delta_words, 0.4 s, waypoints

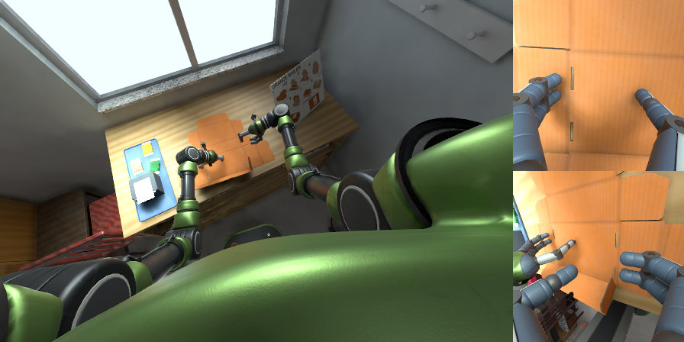R -56 761 512, -54 84 -11, 77 54 34, 47, tips 0 -33 129, 12 32 130, -12 32 131. L -248 846 433, -13 95 28, 95 4 31, 96, tips 0 58 145, 12 -55 147, -12 -57 146. Base. Camera 1646, 0 91 41, 100 0 0

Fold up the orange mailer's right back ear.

R right 8 down 16 away 31 tipaway 1 cw 1 tipright 7 close 1t500500500i500500500m500500500 L left 1 down 10 near 4 tipnear 1 cw 1 tipleft 1 close 2t500498501i500500500m500502501 B500500500
